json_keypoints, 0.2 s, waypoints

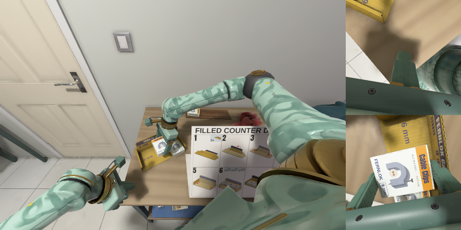R 438 -174 93, 2 30 -95, 100 -9 -1, 85. L 354 9 68, 6 -45 -89, -99 -12 -1, 0. Base. Head -33 42. Camera 143 -46 563, 63 -41 -67, -54 -84 0
{"right": {"points": [435.8, -210.4, 206.9, 386.2, -169.6, 92.8, 490.6, -178.9, 92.3]}, "left": {"points": [346.4, 63.0, 174.5, 343.9, 8.0, 67.5, 363.8, 10.4, 67.6]}, "base": [0.0, 0.0, 0.000], "head": [-0.574, 0.727]}

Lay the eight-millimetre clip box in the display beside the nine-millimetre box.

{"right": {"points": [434.5, -211.0, 183.4, 386.2, -170.0, 69.2, 488.8, -179.3, 68.9]}, "left": {"points": [346.5, 62.9, 174.6, 344.0, 7.8, 67.5, 363.9, 10.2, 67.7]}}
